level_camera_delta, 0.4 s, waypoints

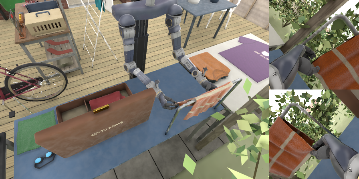R 311 841 525, 95 0 -31, -31 0 -95, 0, tips 15 41 125, 21 52 126, 4 50 125, -12 47 122, -28 49 110. L 576 826 590, -30 0 -95, -95 0 30, 36, tips 15 -21 124, 21 -72 126, 4 -72 126, -13 -73 122, -28 -75 109. Base. Camera 1806, 2 79 61, 100 -2 0

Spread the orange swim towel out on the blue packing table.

R500500500500500500501t506542474i497473486m501489494r500500500l500500500 L500500500500500500499t500500501i500500500m500500500r500500500l500500500 B500500500
